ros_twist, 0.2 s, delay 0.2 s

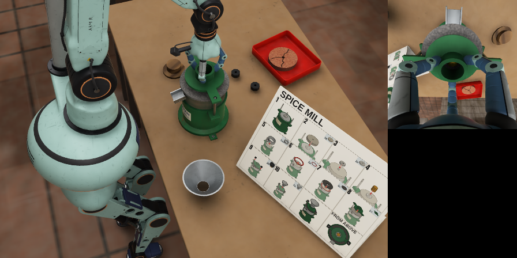R 296 -2 221, 1 0 -100, 48 88 1, 51, tips 0 -33 146, 29 16 146, -30 17 146. Base. Camera -63 -894 1275, 20 54 -82, 94 -34 0

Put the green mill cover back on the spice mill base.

twist: {linear: {x: 0.000, y: 0.000, z: -0.023}, angular: {x: 0.00, y: 0.00, z: 0.00}}
gripper: {position: 0.037}
thumb: {thumb_x: 0.000, thumb_y: 0.000, thumb_z: 0.000}
index: {index_x: 0.000, index_y: 0.000, index_z: 0.000}
middle: {middle_x: 0.000, middle_y: 0.000, middle_z: 0.000}
cmd_vel: {linear: {x: 0.000, y: 0.000}, angular: {z: 0.00}}
